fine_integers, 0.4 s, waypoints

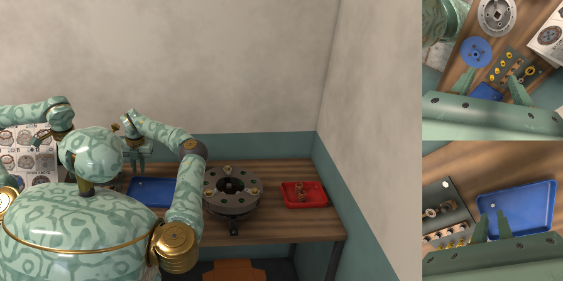R 558 68 79, -1 -1 -100, 21 -98 0, 19. L 359 201 205, 0 0 -100, 77 64 0, 66. Base. Camera -513 -494 991, 81 22 -55, 27 -96 2
55840,6770,7920,31181,3356,-89,1890,35861,20084,20516,13284,28417,-8,6647,0,0,0

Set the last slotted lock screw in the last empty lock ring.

55957,6587,2060,31237,3319,3,1890,35860,20050,20525,13286,28418,-10,6647,0,-4,-2
